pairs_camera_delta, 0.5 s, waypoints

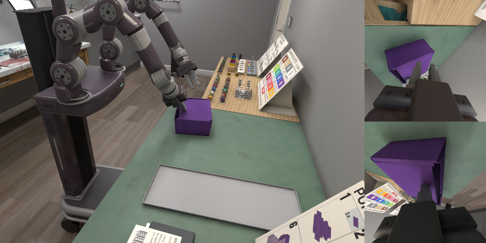R 6 -59 1049, 39 49 78, -92 29 28, 0. L 67 -186 1186, 43 89 -12, 82 -44 -36, 23. Base. Camera 574, 5 -86 -51

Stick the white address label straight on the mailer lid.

R: position x=-12 y=-34 z=-64 rotation rx=-8.4 ry=+5.6 rz=-4.5 grip=+30 | L: position x=+1 y=-8 z=-6 rotation rx=+9.4 ry=+10.4 rz=+3.2 grip=+18 | base forward=+0 left=+0 turn_left=+0.0
